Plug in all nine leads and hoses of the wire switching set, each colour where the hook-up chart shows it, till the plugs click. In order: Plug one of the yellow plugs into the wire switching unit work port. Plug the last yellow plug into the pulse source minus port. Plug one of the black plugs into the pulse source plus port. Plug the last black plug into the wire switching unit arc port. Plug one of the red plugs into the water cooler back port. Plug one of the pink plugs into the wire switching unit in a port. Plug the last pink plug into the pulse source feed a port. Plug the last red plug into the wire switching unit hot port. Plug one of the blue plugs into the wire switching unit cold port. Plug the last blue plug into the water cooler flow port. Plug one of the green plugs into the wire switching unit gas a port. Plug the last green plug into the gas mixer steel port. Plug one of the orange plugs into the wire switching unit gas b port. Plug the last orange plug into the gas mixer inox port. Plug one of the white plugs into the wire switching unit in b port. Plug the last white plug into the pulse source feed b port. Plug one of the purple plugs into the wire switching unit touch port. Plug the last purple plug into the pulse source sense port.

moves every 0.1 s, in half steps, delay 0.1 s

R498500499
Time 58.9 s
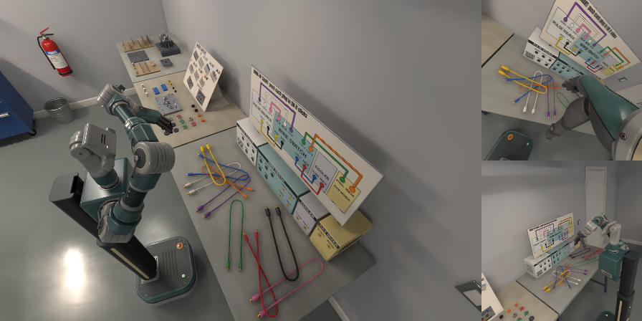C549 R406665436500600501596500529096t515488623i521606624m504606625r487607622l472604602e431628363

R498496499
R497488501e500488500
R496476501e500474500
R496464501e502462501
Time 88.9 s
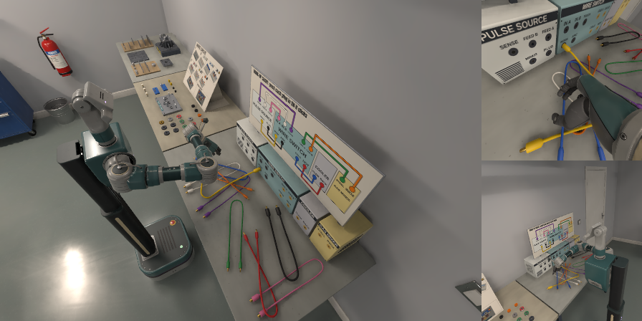C549 R456753492506590544585519451039t515520624i524574625m506574625r490540566l479539560e459697406

R439512565493452485500
R444516558493452485500
R453524551493452485500
R462534539496454483500
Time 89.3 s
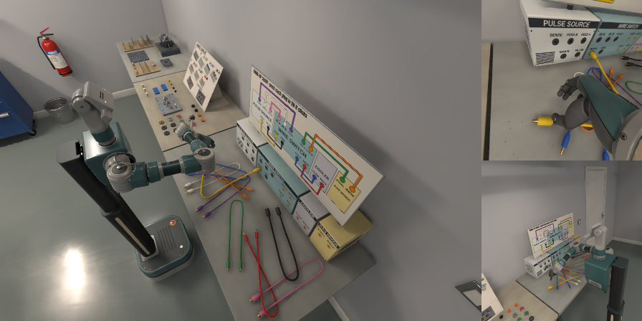C549 R444756505501592539598506484039t515520624i524574625m506574625r490540566l479539560e456696418

R472548528499458487500
R481558516500468489500
R491556507500484494500
R495542502
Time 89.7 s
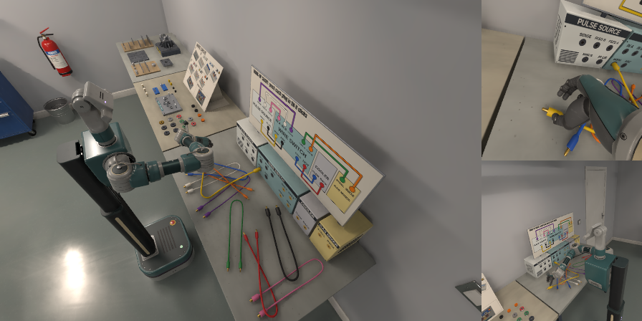C549 R439767510499593537599497510039t515520624i524574625m506574625r490540566l479539560e454698422

R497520501
R498508499
hold
R498500499500500500500
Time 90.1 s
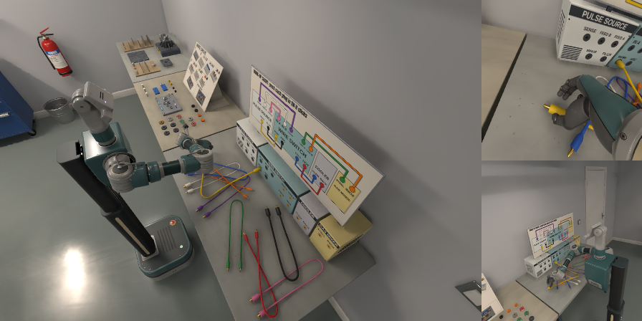C549 R439771511499593537599497511039t515520624i524574625m506574625r490540566l479539560e453701423

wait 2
R496510499t500503500i500497500m500497500
R494522500500502500500t501507499m500496499r500500499l500500499
R494530500t500501500i500499500m500498500r500500499l500499500
R496530500500502500500t500505500i500498500m500497500
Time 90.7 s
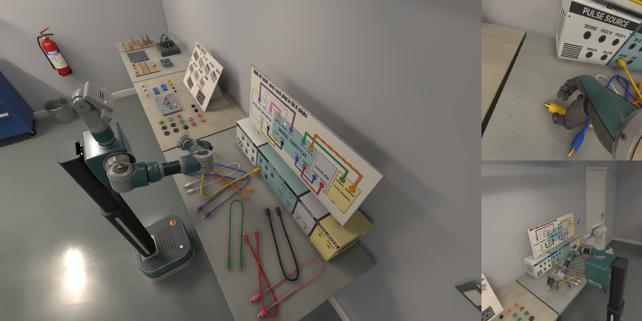C549 R438774510499593537599497510034t515523624i524572625m506572625r490540566l479539559e452703423

R498528499t501513497i499493499m500493498r500501498l500500498
R498522499t500502500i500498500m500499500r500500501l500501500
R497514501t499495501i500501501m500503501r500500501l500500501
R496506500t499490502i500504501
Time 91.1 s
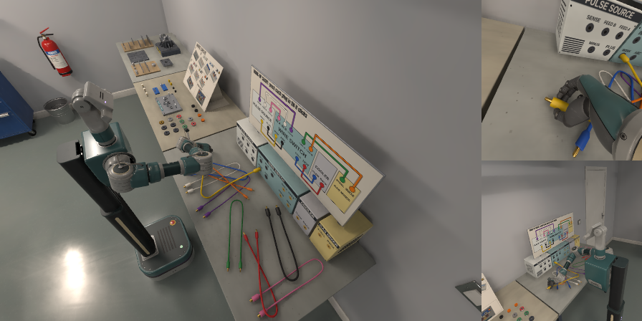C549 R438779510499593538599497510021t516531623i523567625m506567624r490541565l478539558e451706423

Rt499495501i500502500
Rt500498500m501504502
Rt500504500i500496500m500500502
Rt500506500i500495500m500497501
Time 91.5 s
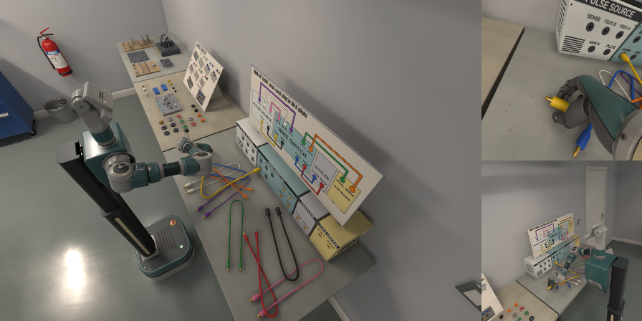C549 R438780510500593537599497509032t515523624i524571625m506569624r490540566l478539560e451706424

Ri500495500m500497501
Rt500505500i500495500m500496501
Rt500505500i500495500m500496501
Rt500500499i500499500m500496501
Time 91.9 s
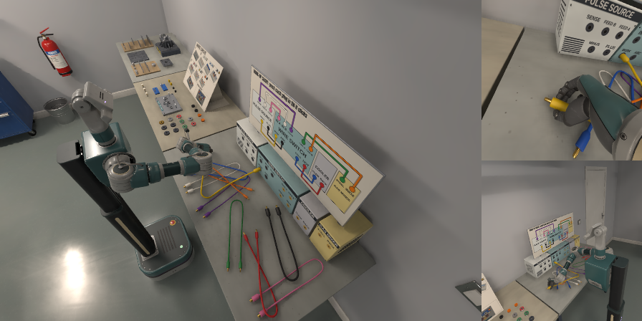C549 R439779510500593538599496509022t515528625i524565626m506565625r490540566l478539560e451706424

Rm500495500
Rt501510497i499494498m500496498l501500499
Rt503527492i498486496m499490496r500500497l501501498
Rt505539483i497480493m499484492l501500497
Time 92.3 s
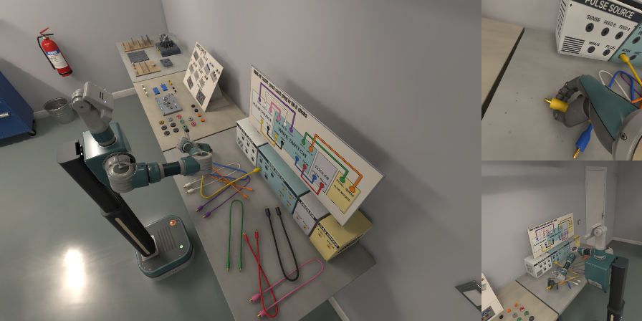C549 R438779510500593538599496509019t515529624i524564625m507563625r490540566l479539559e451706424

Rt505541480i497478491m498481491r500500497l501500497
Rr500500497l501500497
Rt505539481m499481491r500500497
R496502499r500500497l500500498
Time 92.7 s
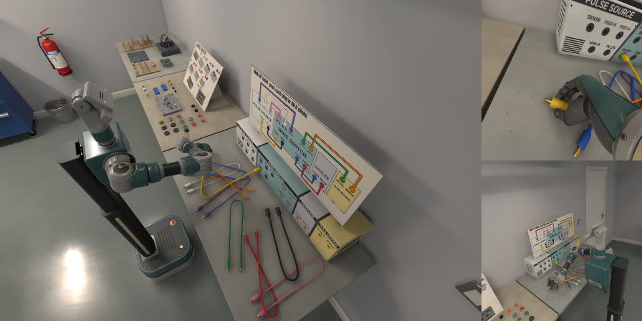C549 R438779511500593538599496510017t514531624i524563625m505563625r490540562l479539555e451706424

R496498499r500500497l500500498
hold
Rt505533485i496483494m498485493r500501497l500501498
Rt505529488i497485495m498487494
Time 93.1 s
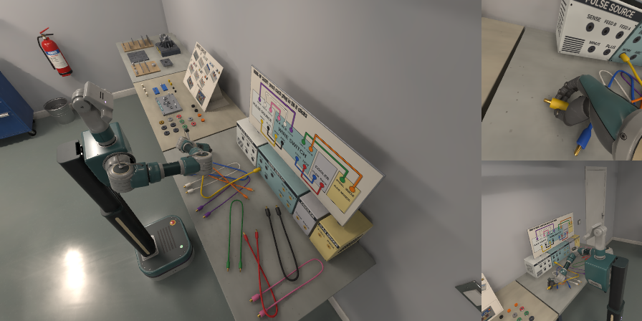C549 R438779510499593537599497510017t514531624i525563625m508563625r490540559l479539553e451706423

hold
Rr499501499l500501499
R497496501
R489480500
R477458498r500502499l500501499
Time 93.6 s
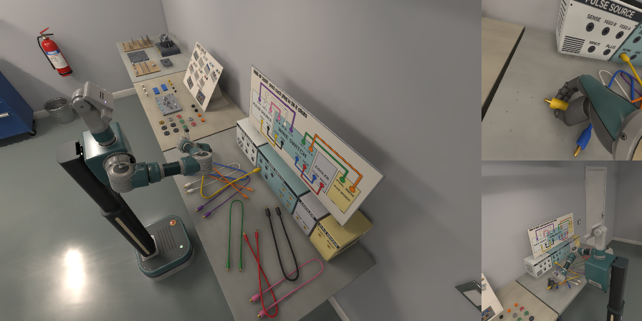C549 R438779510499593537599497510017t515531624i524563625m506563625r490541557l478541551e451706423

R455440494
R437432491t505531487i497483494m499486494
R419436487500502500500t506534485i496481493m499484493
R409446485499504502500t506538482i496479492m499482491
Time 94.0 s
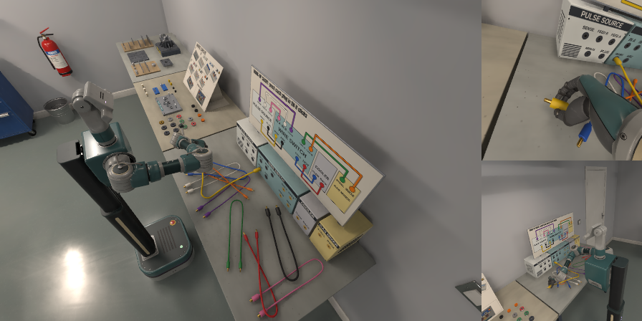C549 R430768509499593538599497510017t514531624i525563625m506564625r490543556l478542550e451701425

R402462482499510504500t507539480i496478491m499480490e473510543
R399474479500516504500e460552543
R408488472501526509500e456582533
R425498466504534512500e457578524
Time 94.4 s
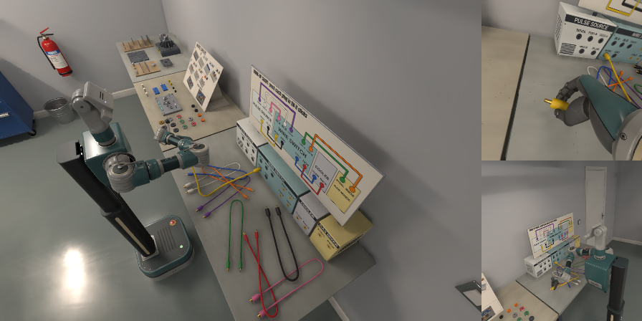C549 R411759505500592538600499503017t513531624i523563625m507564625r490543556l478542550e446704434

R469510463506540513500e474552505
R513516466506542513500e503524482
R555520472505542515500e527500463
R579518476508542514500e541470458
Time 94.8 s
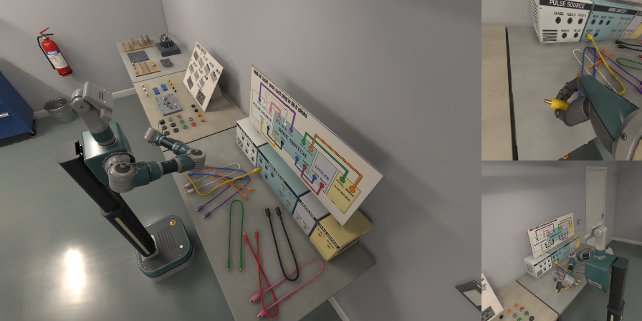C549 R403760498502591542597509476017t513532624i522563625m507564625r490543556l478542550e441715435

R594514484508540512500e548444458
R600508490507538509500e544434461
R602502496507536509500t510539481e535454458
R603500500507534509500
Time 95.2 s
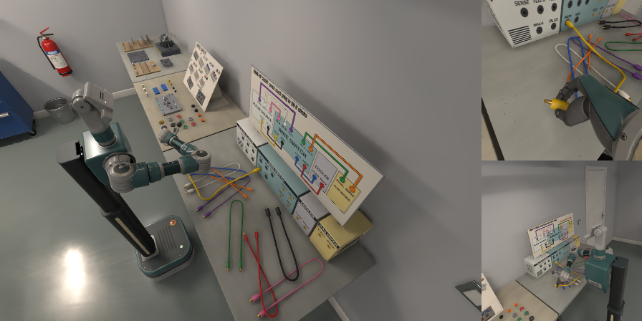C549 R423764495507589546585519451017t513532624i522563625m507564625r490543556l478542550e450706426

R602500502508532507500
R601502504509530505500
R601502504509528505500
R599504503509528505500
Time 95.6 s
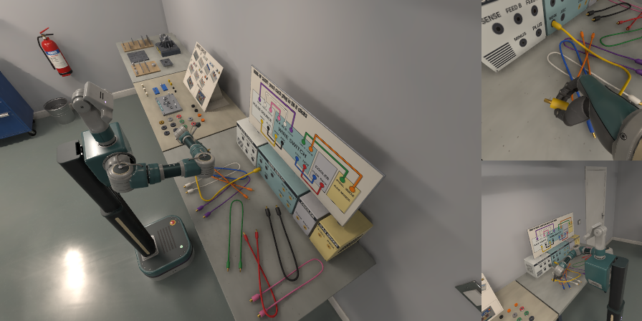C549 R445764495513586549570527434017t514531624i522563625m507564625r490543556l478542550e455704417

R600508501509528504500
R598514500507526503500
R599518499507524503500
R598520500508522501500
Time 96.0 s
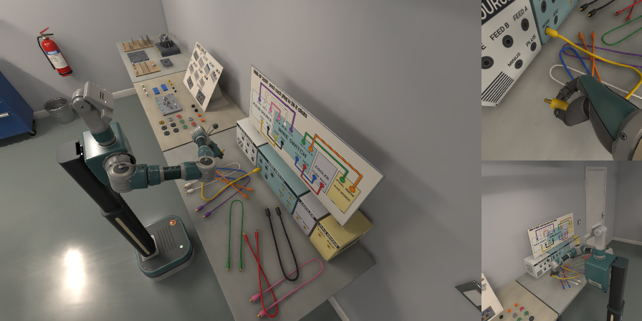C549 R467766495520584551554534423017t514531624i522563625m507564625r490543556l478542550e456704412

R597520502506516500500
R591518508503508499500
R574512513501504498500
R550506514
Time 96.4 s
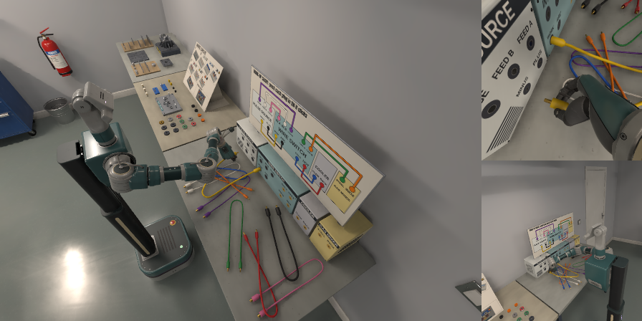C549 R489770496525582552544538419017t514531624i522563625m507563625r490543556l478542550e456705413

R526500512
R509498505
hold
hold
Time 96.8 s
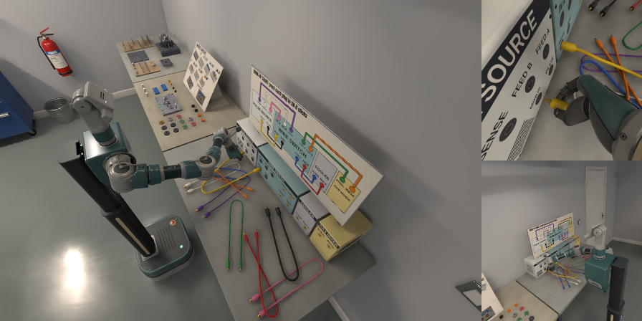C549 R497771498526582551544538418017t515531624i522563625m507563625r490543556l478542550e454706416

R496498500500500500500
hold
hold
R504498506499500504500
R510498512495498507500
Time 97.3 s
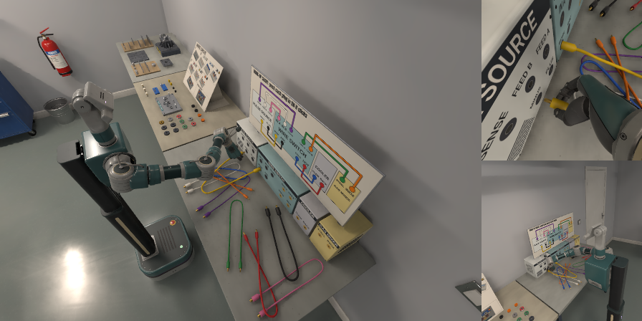C549 R497771498525582551544538418017t515531624i522563625m507563625r490543556l478542550e454706416

hold
R500500504499500504500
hold
R496498499
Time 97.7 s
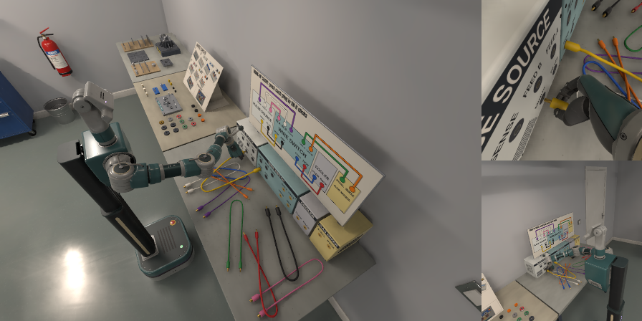C549 R499771499521584550543538418017t515531624i522563625m507563625r490543556l478542550e453705419

hold
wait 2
R500498500
R502498501
R504498501
